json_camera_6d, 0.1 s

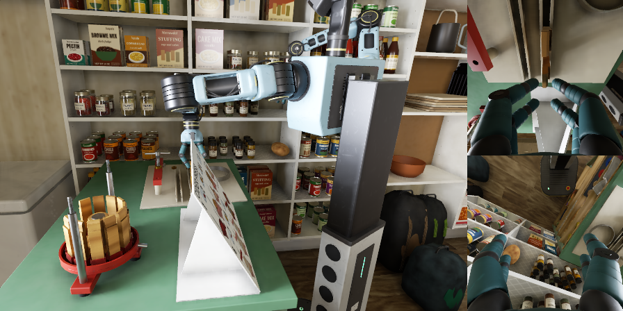R 265 -259 1292, -3 95 31, -81 16 -57, 112, tips 19 -66 131, 19 66 131, -19 66 131, -19 -66 131. L -158 33 1073, 2 100 7, 98 -4 21, 19, tips 19 18 131, 19 -17 131, -19 -17 131, -19 17 131. Base. Camera 507, 3 -95 -31
{"right": {"position": [0.265, -0.259, 1.292], "rotation": [0.592, 0.266, -0.761, -0.806, 0.162, -0.570], "gripper": 0.112, "thumb": [0.019, -0.066, 0.131], "index": [0.019, 0.066, 0.131], "middle": [-0.019, 0.066, 0.131], "ring": [-0.019, -0.066, 0.131]}, "left": {"position": [-0.158, 0.033, 1.073], "rotation": [-0.211, -0.067, 0.975, 0.977, -0.040, 0.208], "gripper": 0.019, "thumb": [0.019, 0.018, 0.131], "index": [0.019, -0.017, 0.131], "middle": [-0.019, -0.017, 0.131], "ring": [-0.019, 0.017, 0.131]}, "base": [0.000, 0.000, 0.000]}

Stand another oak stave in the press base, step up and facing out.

{"right": {"position": [0.265, -0.259, 1.292], "rotation": [0.592, 0.265, -0.761, -0.806, 0.162, -0.570], "gripper": 0.112, "thumb": [0.019, -0.066, 0.131], "index": [0.019, 0.066, 0.131], "middle": [-0.019, 0.066, 0.131], "ring": [-0.019, -0.066, 0.131]}, "left": {"position": [-0.158, 0.046, 1.078], "rotation": [-0.211, -0.069, 0.975, 0.977, -0.040, 0.208], "gripper": 0.009, "thumb": [0.019, 0.013, 0.131], "index": [0.019, -0.012, 0.131], "middle": [-0.019, -0.012, 0.131], "ring": [-0.019, 0.011, 0.131]}, "base": [0.000, 0.000, 0.000]}
